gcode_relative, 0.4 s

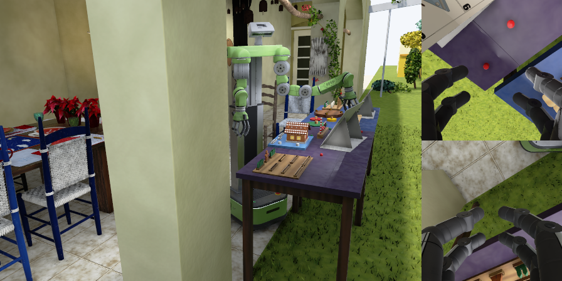R 404 -445 927, 0 0 -100, 0 100 0, 16, tips 18 -16 146, 18 16 147, -18 16 147, -18 -16 146. L 508 520 970, 17 15 -97, -94 32 -11, 69, tips 18 48 147, 18 -36 147, -18 -36 147, -18 36 146. Base. Camera 1990 -1605 1447, -83 49 -27, 52 86 -4

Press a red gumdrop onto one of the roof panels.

T1 G91 G1 X0.0 Y0.0 Z0.0 A0.0 B0.0 C0.0 S16.1
T2 G91 G1 X43.9 Y50.0 Z-69.9 A10.1 B0.7 C-6.3 S42.4
T2 M100 (thumb) 0.0 -14.3 0.0
T2 M100 (index) 0.0 6.7 0.1
T2 M100 (middle) 0.0 6.7 0.1
T2 M100 (ring) 0.0 -6.8 0.1
